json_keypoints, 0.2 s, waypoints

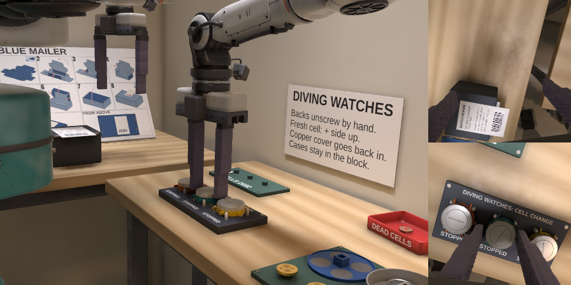R 403 -141 42, 0 0 -100, -14 -99 0, 51. L 526 234 180, 0 0 -100, 0 -100 0, 128. Base. Camera -191 -619 277, 77 61 -20, 62 -78 3
{"right": {"points": [402.4, -140.8, 161.9, 407.7, -105.6, 42.0, 397.7, -175.8, 41.9]}, "left": {"points": [526.5, 234.1, 300.2, 526.5, 160.0, 180.2, 526.2, 308.0, 180.2]}, "base": [0.0, 0.0, 0.000]}

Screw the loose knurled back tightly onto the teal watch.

{"right": {"points": [402.8, -141.3, 161.8, 399.6, -126.0, 41.9, 406.5, -156.1, 41.8]}, "left": {"points": [526.4, 233.4, 300.3, 526.5, 159.3, 180.4, 526.2, 307.3, 180.3]}, "base": [-0.2, 0.0, 0.000]}
